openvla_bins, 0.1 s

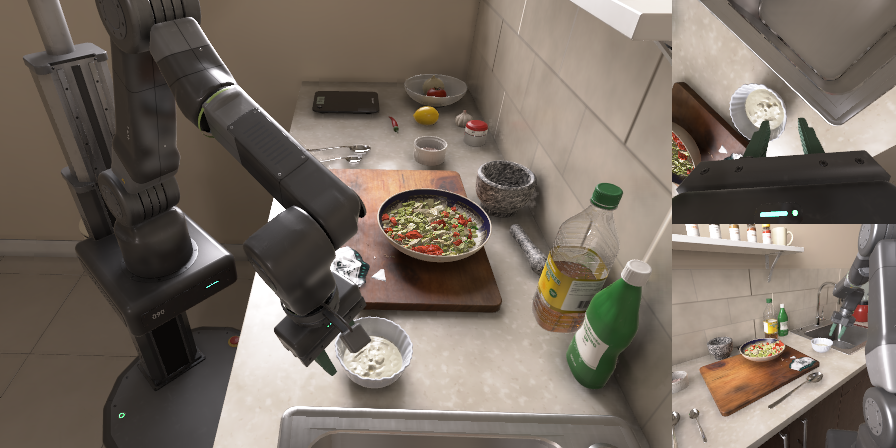R 6 182 656, 27 67 69, -69 64 -35, 40. Camera 1556, 0 -79 -61

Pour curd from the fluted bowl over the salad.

129 132 132 128 128 128 92
